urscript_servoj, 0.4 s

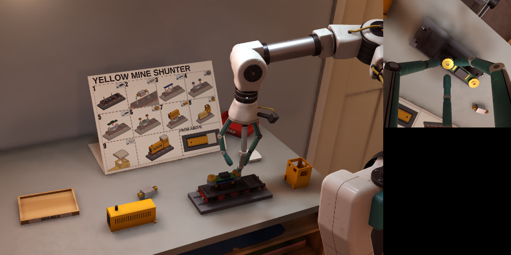R joints 125 28 -111 101 -67 79 157, 484 -20 113, 0 0 -100, 1 100 0, 30, tips 0 -21 199, 18 11 199, -19 11 200. Torso joints 264. Camera -419 768 878, 72 -50 -48, -54 -84 5
servoj([2.1786, 0.4818, -1.9361, 1.7570, -1.1644, 1.3858, 2.7345])
rq_move(212)
set_thumb([0.000, -0.021, 0.199])
set_index([0.018, 0.011, 0.199])
set_middle([-0.019, 0.011, 0.200])
set_torso([0.264])

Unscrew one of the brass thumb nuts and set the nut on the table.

servoj([2.1735, 0.4752, -1.9653, 1.7650, -1.1704, 1.3504, 2.9160])
rq_move(211)
set_thumb([0.000, -0.022, 0.199])
set_index([0.018, 0.011, 0.200])
